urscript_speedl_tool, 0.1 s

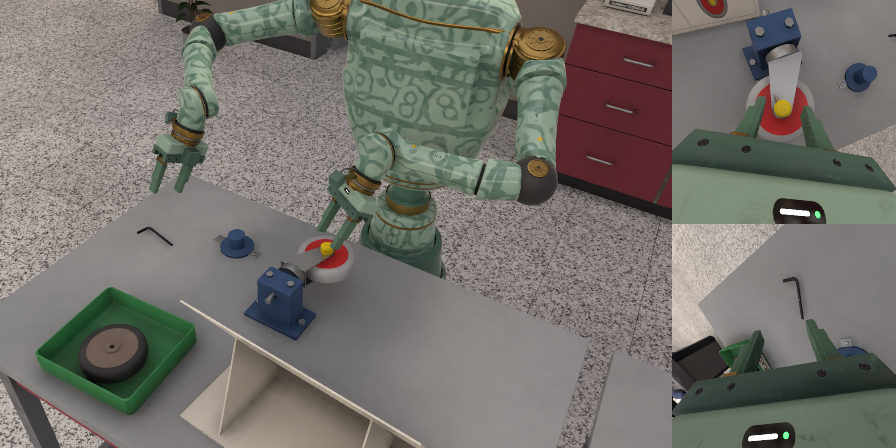R -336 823 1104, -37 89 -27, 59 45 67, 60. L 33 815 951, -44 86 -24, -47 0 88, 50. Base. Camera 966, 4 64 77, 100 -6 0

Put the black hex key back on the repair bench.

speedl(in_tool([0.000, 0.000, 0.000, 0.00, 0.00, 0.00]), a=5) # right
rq_move(116) # right
speedl(in_tool([-0.059, -0.052, -0.199, 0.00, 0.00, 0.00]), a=5) # left
rq_move(139) # left
set_base([0.000, 0.000, 0.00])
